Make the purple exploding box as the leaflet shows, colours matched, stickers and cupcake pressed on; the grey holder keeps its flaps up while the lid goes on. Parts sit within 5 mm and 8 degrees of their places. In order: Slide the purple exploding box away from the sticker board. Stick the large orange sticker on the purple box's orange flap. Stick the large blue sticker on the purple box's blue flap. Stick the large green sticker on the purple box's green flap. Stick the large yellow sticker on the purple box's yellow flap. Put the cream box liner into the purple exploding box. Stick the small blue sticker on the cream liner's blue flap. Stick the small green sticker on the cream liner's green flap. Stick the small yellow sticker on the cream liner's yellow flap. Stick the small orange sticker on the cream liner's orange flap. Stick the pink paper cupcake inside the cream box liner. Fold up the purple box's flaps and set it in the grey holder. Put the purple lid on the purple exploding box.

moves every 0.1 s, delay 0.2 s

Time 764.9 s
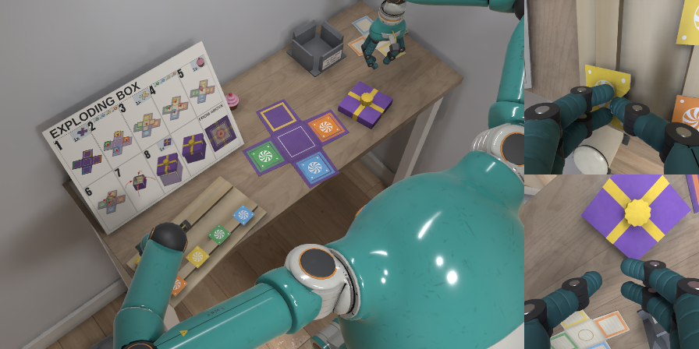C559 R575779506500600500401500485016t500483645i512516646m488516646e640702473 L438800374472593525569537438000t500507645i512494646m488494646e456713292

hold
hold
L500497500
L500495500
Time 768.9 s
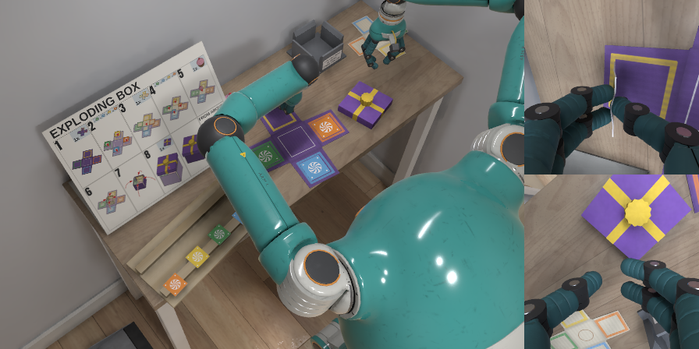C559 R575779506500600500401500485016t500483645i512516646m488516646e640702473 L509797485479591536545542421000t500507645i512494646m488494647e479727405

L499501500t500496498i500504498m500503498
L498504502t500499499i500501499m500501499
L497507503t500501500i500499500m500499500
L498507502t500502500i500498500m500498500
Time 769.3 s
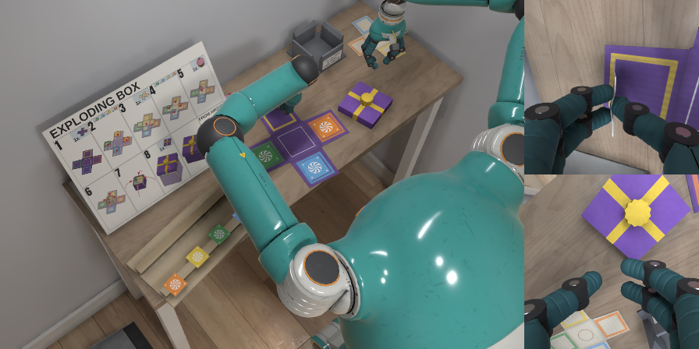C559 R575779506500600500401500485016t500483645i512516646m488516646e640702473 L509798485479591537545542421000t500508645i512494646m488494646e479727405

L499505501t500503500i500497500m500496500
L500504500t500505500i500495500m500495500
Lt500512500i500489500m500489500
L500501500t500513500
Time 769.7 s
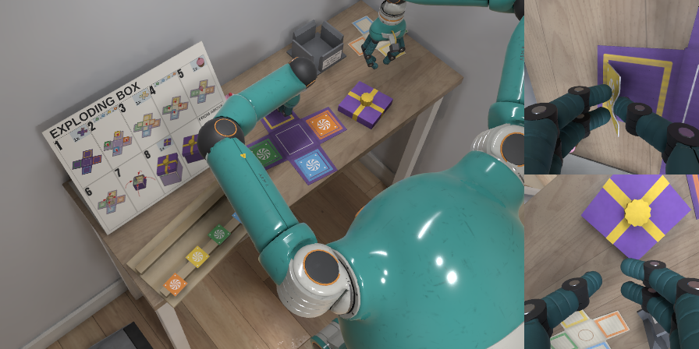C559 R575779506500600500401500485016t500483645i512516646m488516646e640702473 L508800486479591537545542421002t500510645i512491646m488491646e479729405

L500500501t500512500
hold
Lt500504500
L500500500497500499500t500501500
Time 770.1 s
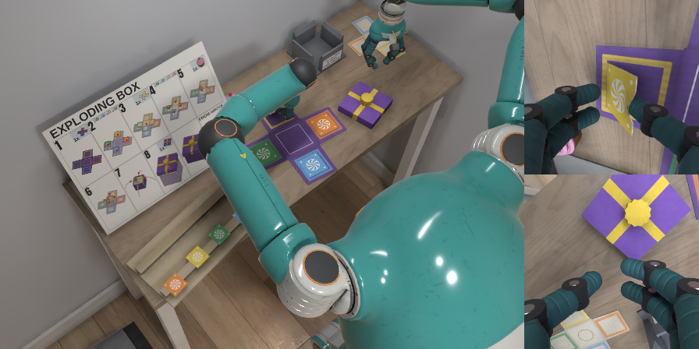C559 R575779506500600500401500485016t500483645i512516646m488516646e640702473 L508801486479591537545542421025t500524645i512482646m488482646e479729405

L500501500494500497500t500499500
L500504499491500495500t500498500
L501506499488500493500t500497500
L502507499486500492500t500497500
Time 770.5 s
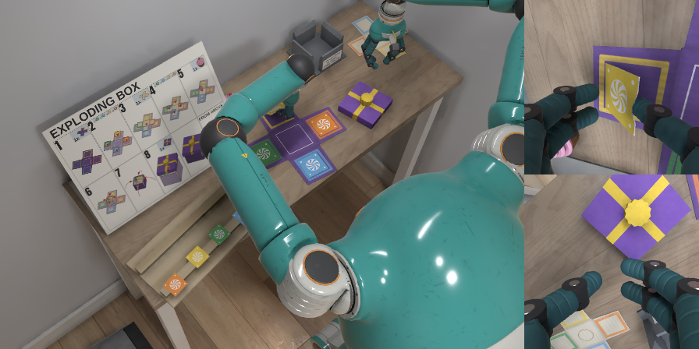C559 R575779506500600500401500485016t500483645i512516646m488516646e640702473 L508801486482593531547536419027t500525645i512481646m488481646e480729406

L502509498485500492500t500497500
L502511496485500492500t500497500
L503511495486500492500
L502507497492500495500
